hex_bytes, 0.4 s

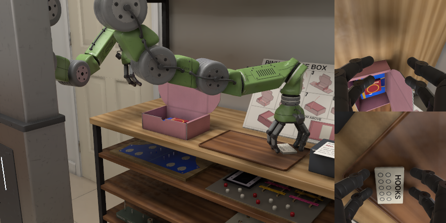R 396 465 1171, 0 100 0, -99 0 -14, 65, tips 18 -41 146, 18 40 146, -18 40 146, -18 -40 147. L -114 309 1589, 37 92 12, 62 -34 71, 54, tips 19 35 146, 18 -35 147, -18 -35 147, -18 35 147. Base. Camera 1266, 0 28 96, 100 1 0

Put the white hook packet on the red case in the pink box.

8047F881480080080096C80086E7F980079980080079D802800867802800800800800800800926800800800800800800800800800800800800800800800
